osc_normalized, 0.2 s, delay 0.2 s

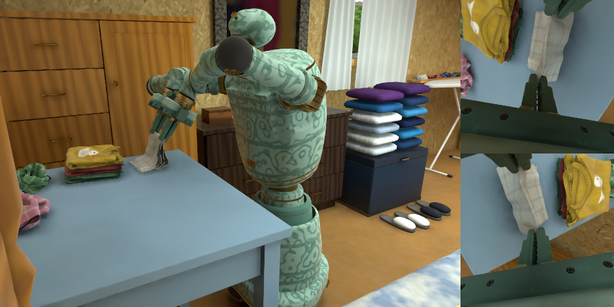R 500 -103 925, 54 10 -83, 84 0 54, 3. L 501 -3 923, 54 -8 -84, -84 0 -54, 4. Base. Camera 849 1048 1204, -47 -83 -30, -87 50 -1

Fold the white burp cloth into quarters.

[-0.098, -0.004, -0.107, 0.006, 0.072, -0.002, 0.98, -0.099, -0.002, -0.106, 0.000, 0.073, 0.001, 1.00, 0.000, 0.000, 0.000]
